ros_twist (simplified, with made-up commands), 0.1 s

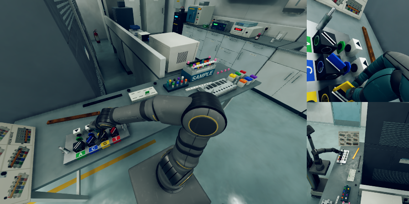R 366 256 90, 6 4 -100, 75 66 7, 0, tips 13 34 104, 14 46 105, 6 37 54. Base. Camera 11 123 583, 62 -31 -72, -45 -89 0

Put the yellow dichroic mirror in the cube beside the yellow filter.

twist: {linear: {x: -0.002, y: -0.001, z: -0.019}, angular: {x: 0.00, y: 0.00, z: 0.00}}
gripper: {position: 0.000}
thumb: {thumb_x: 0.000, thumb_y: 0.000, thumb_z: 0.000}
index: {index_x: 0.000, index_y: 0.000, index_z: 0.000}
middle: {middle_x: 0.000, middle_y: 0.000, middle_z: 0.000}
cmd_vel: {linear: {x: 0.000, y: 0.000}, angular: {z: 0.00}}
